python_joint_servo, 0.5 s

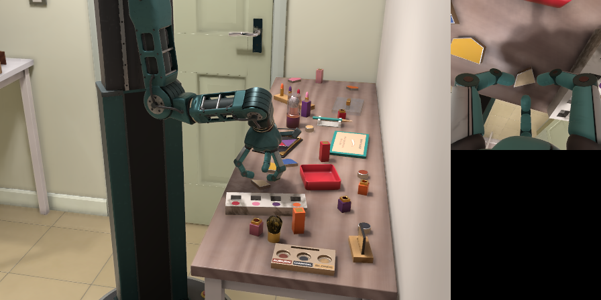R joints -42 -1 105 41 -106 93, 244 240 28, 0 0 -100, 77 -64 0, 42, tips 0 -29 137, 25 14 137, -25 15 137. Torso joints 777. Base. Camera 1456 -340 710, -85 33 -41, 36 93 0
arm.servo_j([-0.731, -0.015, 1.831, 0.720, -1.853, 1.618])
arm.gripper.move(0.042)
arm.move_thumb(0.000, -0.029, 0.137)
arm.move_index(0.025, 0.014, 0.137)
arm.move_middle(-0.025, 0.015, 0.137)
torso.move(0.777)
base.move(0.000, 0.000, 0.000)

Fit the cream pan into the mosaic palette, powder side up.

arm.servo_j([-0.731, -0.019, 1.761, 0.708, -1.796, 1.566])
arm.move_thumb(0.000, -0.030, 0.137)
arm.move_index(0.025, 0.015, 0.136)
